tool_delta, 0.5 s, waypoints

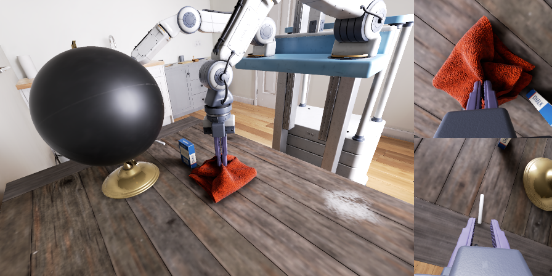R -265 298 747, 23 89 -40, -58 -21 -79, 25. L 15 327 466, 1 100 -4, -99 1 13, 4. Camera 381, -4 46 88, 100 9 0

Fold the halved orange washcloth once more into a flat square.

R500500500 L520501520499476501497
